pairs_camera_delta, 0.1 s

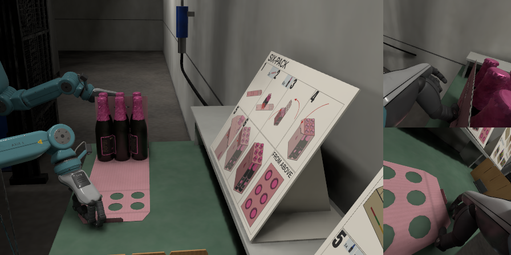R -261 240 949, -7 92 38, 72 31 -62, 30, tips 16 16 107, 16 78 107, 6 43 74. L -259 -53 1392, 61 75 -26, -62 25 -74, 40, tips 14 -10 118, 15 -87 121, 6 -43 74. Base. Camera 540, 2 -94 -33

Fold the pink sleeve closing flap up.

R: position x=-1 y=-1 z=+6 rotation rx=+0.0 ry=-0.1 rz=+0.1 grip=-1 thumb thumb_x=+0 thumb_y=+0 thumb_z=+0 index index_x=+0 index_y=+0 index_z=+0 middle middle_x=+0 middle_y=+0 middle_z=+0 | L: position x=+0 y=+0 z=+0 grip=+1 thumb thumb_x=+0 thumb_y=+1 thumb_z=+0 index index_x=+0 index_y=+0 index_z=-1 middle middle_x=+0 middle_y=+0 middle_z=+0
